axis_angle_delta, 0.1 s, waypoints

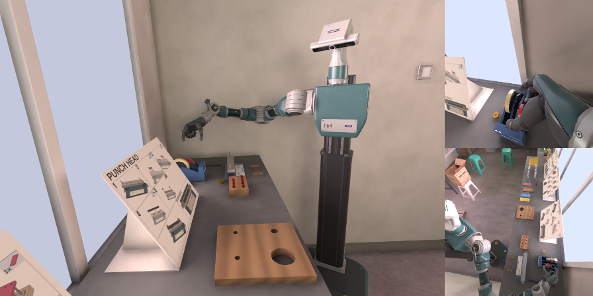R 283 -639 202, 60 37 -71, 52 -85 0, 51, tips 15 2 125, 15 92 126, 6 43 74, -10 40 66, -21 39 59. Base. Camera 1159 116 432, -81 -53 -25, -53 84 -6

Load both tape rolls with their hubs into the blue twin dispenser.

done
